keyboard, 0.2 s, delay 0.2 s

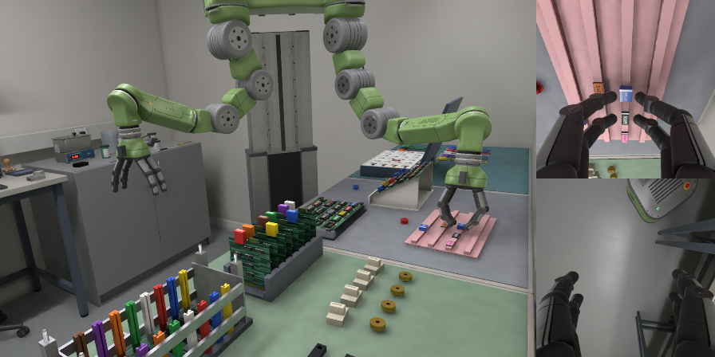R -399 284 1059, 0 100 0, 92 0 -38, 126, tips 18 -74 147, 18 74 147, -18 74 147, -18 -74 147. L 475 388 908, -13 98 -16, 78 0 -62, 24, tips 19 20 147, 18 -20 146, -18 -20 146, -18 20 147. Base. Camera 425, -2 26 97, 100 6 0

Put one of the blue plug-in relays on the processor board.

L> f1 x10 thumb 0 -4 0 index 0 5 0 middle 0 4 0 ring 0 -4 0
